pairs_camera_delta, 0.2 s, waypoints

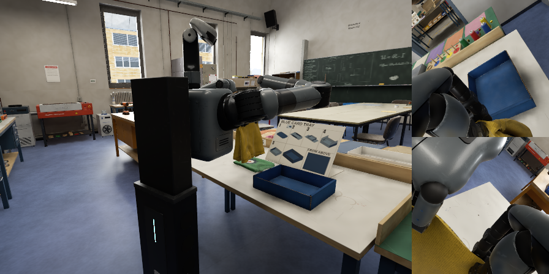R 267 -91 1255, 2 98 21, -79 -11 60, 3, tips 15 30 123, 24 48 124, 6 50 126, -13 48 121. L 192 -70 1166, 2 97 23, -78 -13 61, 0, tips 13 -37 123, 24 -48 124, 6 -53 126, -13 -49 121. Base. Camera 1292, -2 -98 -22

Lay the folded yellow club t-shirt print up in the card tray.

R: position x=-1 y=+0 z=+0 rotation rx=-0.4 ry=-0.1 rz=-0.5 grip=-3 thumb thumb_x=+7 thumb_y=+39 thumb_z=-19 index index_x=-2 index_y=-23 index_z=-13 middle middle_x=+0 middle_y=-14 middle_z=-8 ring ring_x=+1 ring_y=-1 ring_z=+0 | L: position x=-1 y=+0 z=+0 rotation rx=-0.4 ry=+0.0 rz=-0.3 thumb thumb_x=+10 thumb_y=-36 thumb_z=-19 index index_x=-2 index_y=+23 index_z=-13 middle middle_x=+0 middle_y=+14 middle_z=-8 ring ring_x=+0 ring_y=+1 ring_z=+0 | base forward=-8 left=+1 turn_left=-7.6
